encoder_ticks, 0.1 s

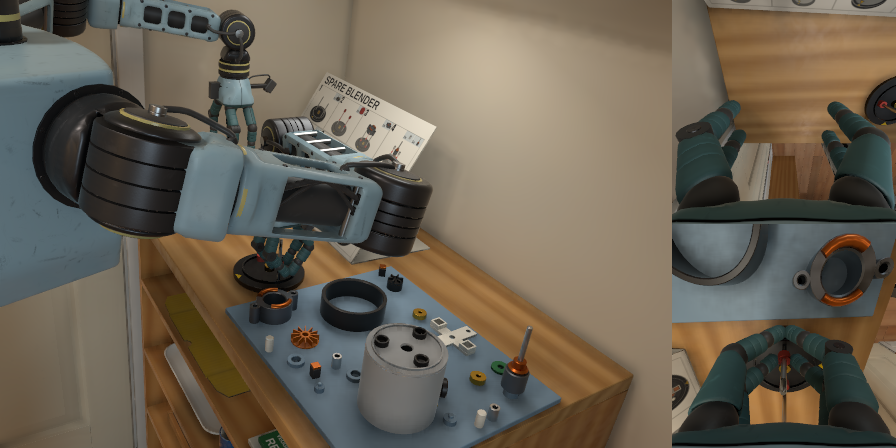R joints 74 25 -87 96 -106 90 89, 452 -60 53, 0 -5 -100, -95 31 -2, 0, tips 19 -5 130, 19 8 130, -19 14 131, -19 -14 131. L joints 105 34 -112 68 -73 82 -77, 584 234 160, 0 0 -100, -31 -95 1, 91, tips 18 53 131, 19 -54 131, -19 -53 131, -19 53 131. Torso joints 757. Base. Camera -208 -672 577, 71 55 -44, 65 -75 10
2894,2333,1052,3136,843,3071,3057,0,19,-5,130,19,8,130,-19,14,131,-19,-14,131,3240,2430,771,2820,1217,2980,1169,91,18,53,131,19,-54,131,-19,-53,131,-19,53,131,757,0,0,2048

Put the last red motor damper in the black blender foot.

2876,2329,1039,3124,823,3048,3054,0,19,-3,129,19,5,129,-19,9,129,-19,-9,129,3240,2430,771,2820,1217,2980,1169,91,18,53,131,19,-54,131,-19,-53,132,-19,53,132,757,0,0,2048
